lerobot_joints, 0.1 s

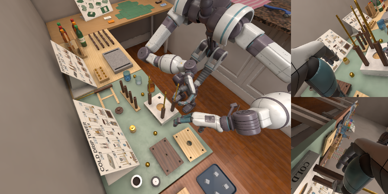R joints 80 9 -85 122 -19 -73 -15, 578 277 121, 97 -2 -23, 2 100 -1, 35, tips 21 30 153, 30 86 155, 6 85 155. L joints 46 80 -12 103 119 -49 -46, 681 454 179, 23 -25 -94, -63 70 -35, 119, tips 22 14 152, 30 -130 154, 6 -130 154. Torso joints 389. Base. Camera 1012 570 861, -31 -48 -82, -81 59 -4
{"right_j1.pos": 80.0, "right_j2.pos": 9.4, "right_j3.pos": -85.0, "right_j4.pos": 121.8, "right_j5.pos": -19.0, "right_j6.pos": -73.1, "right_j7.pos": -14.9, "right_grip.pos": 29, "right_thumb_x.pos": 21.4, "right_thumb_y.pos": 30.4, "right_thumb_z.pos": 152.9, "right_index_x.pos": 30.0, "right_index_y.pos": 85.7, "right_index_z.pos": 154.5, "right_middle_x.pos": 6.0, "right_middle_y.pos": 85.1, "right_middle_z.pos": 154.9, "left_j1.pos": 45.7, "left_j2.pos": 80.5, "left_j3.pos": -12.2, "left_j4.pos": 102.9, "left_j5.pos": 119.0, "left_j6.pos": -49.0, "left_j7.pos": -46.4, "left_grip.pos": 100, "left_thumb_x.pos": 21.5, "left_thumb_y.pos": 13.6, "left_thumb_z.pos": 151.9, "left_index_x.pos": 29.9, "left_index_y.pos": -129.6, "left_index_z.pos": 153.6, "left_middle_x.pos": 5.8, "left_middle_y.pos": -130.2, "left_middle_z.pos": 154.5, "t1.pos": 388.6, "forward.pos": 0.0, "left.pos": 0.0, "turn_left.pos": 0.0}

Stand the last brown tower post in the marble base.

{"right_j1.pos": 80.4, "right_j2.pos": 14.2, "right_j3.pos": -80.7, "right_j4.pos": 129.1, "right_j5.pos": -8.7, "right_j6.pos": -76.9, "right_j7.pos": -15.1, "right_grip.pos": 29, "right_thumb_x.pos": 21.4, "right_thumb_y.pos": 30.5, "right_thumb_z.pos": 153.0, "right_index_x.pos": 30.0, "right_index_y.pos": 86.0, "right_index_z.pos": 154.5, "right_middle_x.pos": 6.0, "right_middle_y.pos": 84.3, "right_middle_z.pos": 154.8, "left_j1.pos": 45.9, "left_j2.pos": 80.4, "left_j3.pos": -12.4, "left_j4.pos": 102.9, "left_j5.pos": 118.8, "left_j6.pos": -49.1, "left_j7.pos": -46.3, "left_grip.pos": 100, "left_thumb_x.pos": 21.5, "left_thumb_y.pos": 13.6, "left_thumb_z.pos": 151.9, "left_index_x.pos": 29.9, "left_index_y.pos": -129.6, "left_index_z.pos": 153.6, "left_middle_x.pos": 5.8, "left_middle_y.pos": -130.1, "left_middle_z.pos": 154.5, "t1.pos": 388.8, "forward.pos": -0.1, "left.pos": 0.1, "turn_left.pos": 0.0}
